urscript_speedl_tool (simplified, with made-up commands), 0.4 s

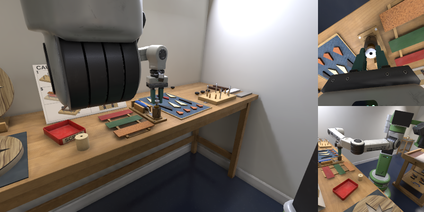R -7 261 774, 0 100 0, -93 0 -38, 28. Base. Camera 367, 1 35 94, 100 -2 0

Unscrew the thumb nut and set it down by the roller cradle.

speedl(in_tool([0.000, 0.000, -0.015, 0.00, 0.00, 0.00]), a=5)
rq_move(255)
set_base([0.000, 0.000, 0.000])
